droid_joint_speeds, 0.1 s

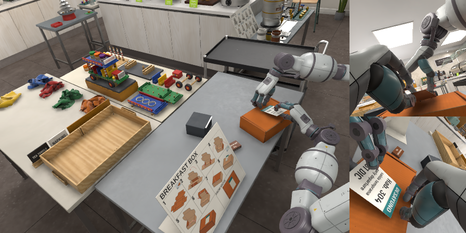R joints 88 15 -59 81 76 -72 -39, 770 139 101, 9 1 -100, -1 100 1, 15, tips 25 42 151, 30 76 153, 6 79 154. L joints 43 45 -56 129 -62 -72 99, 642 139 133, 91 -1 -42, -42 -23 -88, 23, tips 21 -34 153, 30 -78 155, 5 -78 155. Torso joints 439. Base. Camera 29 1009 959, 70 -31 -64, -49 -87 -11

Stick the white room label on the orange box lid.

[-0.01, -0.01, 0.00, -0.04, 0.01, 0.01, -0.03, 0.81, 0.001, -0.013, 0.003, 0.001, 0.014, 0.008, 0.000, 0.016, -0.001, -0.02, 0.00, -0.01, 0.01, -0.01, -0.01, 0.00, 0.77, 0.000, 0.000, 0.000, 0.000, 0.000, 0.000, 0.000, 0.000, 0.000, 0.004, -0.004, 0.000, 0.00]
